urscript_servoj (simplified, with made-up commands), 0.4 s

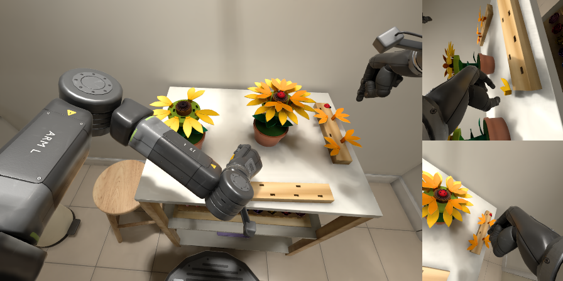R joints 135 66 -124 113 78 -64 53, 490 -321 1048, 0 0 -100, 100 -7 0, 0, tips 21 44 80, 17 48 125, 6 43 74, -10 40 66, -22 39 60. L joints 88 7 -116 120 17 -88 58, 402 -41 856, 58 35 -74, -55 83 -4, 12, tips 15 -28 125, 15 -66 126, 6 -44 74, -10 -40 66, -21 -39 59. Torso joints 276. Base. Head 5 49. Camera 95 4 1358, 61 5 -79, 8 -100 -1
right: servoj([2.3542, 1.1445, -2.1640, 1.9691, 1.3559, -1.1150, 0.9289])
right: rq_move(255)
right: set_thumb([0.021, 0.044, 0.080])
right: set_index([0.017, 0.048, 0.125])
right: set_middle([0.006, 0.043, 0.074])
right: set_ring([-0.010, 0.040, 0.066])
right: set_little([-0.022, 0.039, 0.060])
left: servoj([1.5298, 0.1296, -2.0184, 2.0905, 0.2994, -1.5277, 1.0046])
left: rq_move(223)
left: set_thumb([0.015, -0.028, 0.125])
left: set_index([0.015, -0.066, 0.126])
left: set_middle([0.006, -0.044, 0.074])
left: set_ring([-0.010, -0.040, 0.066])
left: set_little([-0.021, -0.039, 0.059])
set_torso([0.276])
set_base([0.000, 0.000, 0.0000])
set_head([0.0819, 0.8608])

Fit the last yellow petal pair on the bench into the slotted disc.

right: servoj([2.3563, 1.1455, -2.1633, 1.9689, 1.3575, -1.1165, 0.9271])
right: set_index([0.017, 0.048, 0.124])
right: set_middle([0.006, 0.043, 0.075])
left: servoj([1.5527, 0.2836, -2.0778, 2.1665, 0.1323, -1.2263, 0.8440])
left: set_index([0.014, -0.065, 0.126])
left: set_little([-0.022, -0.039, 0.059])
set_base([0.000, 0.000, -0.0001])
